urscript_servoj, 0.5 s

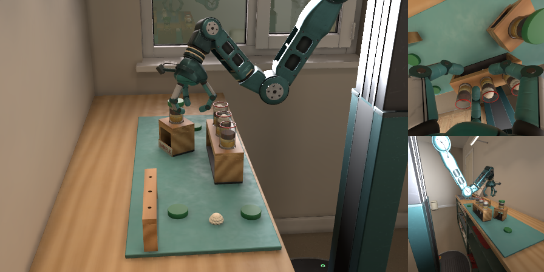R joints 4 21 118 25 -107 150, 489 6 203, 0 -5 -100, -77 -64 3, 52, tips 0 -34 139, 30 17 139, -30 17 139. Torso joints 771. Base. Camera 599 1333 703, -10 -91 -40, -99 11 0
servoj([0.0752, 0.3711, 2.0593, 0.4386, -1.8635, 2.6095])
rq_move(165)
set_thumb([0.000, -0.034, 0.139])
set_index([0.030, 0.017, 0.139])
set_middle([-0.030, 0.017, 0.139])
set_torso([0.771])
set_base([0.000, 0.000, 0.0000])

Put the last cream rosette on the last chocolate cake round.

servoj([-0.2290, 0.4585, 1.6446, 0.5619, -1.7233, 2.2323])
rq_move(166)
set_middle([-0.030, 0.018, 0.139])
set_base([0.000, 0.000, 0.0002])
